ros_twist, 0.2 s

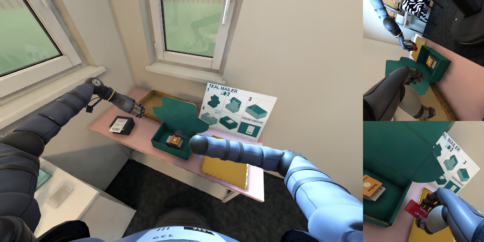R 461 -90 881, 0 0 -100, 88 -48 0, 25, tips 16 25 124, 21 66 126, 4 65 125, -13 65 122, -28 62 109. L 617 287 982, 47 -17 -87, 48 87 9, 76, tips 15 -2 124, 21 -92 126, 4 -92 125, -12 -93 122, -27 -94 107. Base. Head 2 48. Camera 129 3 1462, 67 2 -74, 3 -100 0

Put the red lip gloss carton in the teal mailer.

right_twist: {linear: {x: 0.122, y: 0.194, z: 0.050}, angular: {x: 0.01, y: 0.01, z: 0.17}}
right_gripper: {position: 0.010}
right_thumb: {thumb_x: 0.000, thumb_y: 0.000, thumb_z: 0.000}
right_index: {index_x: 0.000, index_y: 0.000, index_z: 0.000}
right_middle: {middle_x: 0.000, middle_y: 0.000, middle_z: 0.000}
right_ring: {ring_x: 0.000, ring_y: 0.000, ring_z: 0.000}
right_little: {little_x: 0.000, little_y: 0.000, little_z: 0.000}
left_twist: {linear: {x: 0.000, y: 0.000, z: 0.000}, angular: {x: 0.00, y: 0.00, z: 0.00}}
left_gripper: {position: 0.076}
left_thumb: {thumb_x: 0.000, thumb_y: 0.000, thumb_z: 0.000}
left_index: {index_x: 0.000, index_y: 0.000, index_z: 0.000}
left_middle: {middle_x: 0.000, middle_y: 0.000, middle_z: 0.000}
left_ring: {ring_x: 0.000, ring_y: 0.000, ring_z: 0.000}
left_little: {little_x: 0.000, little_y: 0.000, little_z: 0.000}
cmd_vel: {linear: {x: 0.000, y: 0.000}, angular: {z: 0.00}}
head: {pan: 0.00, tilt: 0.00}
